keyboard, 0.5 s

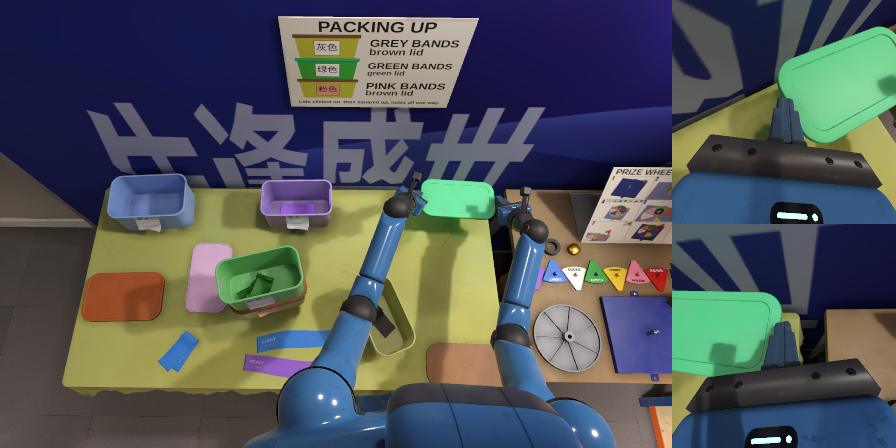R 535 1335 630, -13 65 75, 98 0 17, 0. L 272 1336 650, 43 72 55, 78 0 -62, 0. Base. Camera 2247, 0 93 38, 100 0 0

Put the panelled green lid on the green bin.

R> d1 r44 L> r44
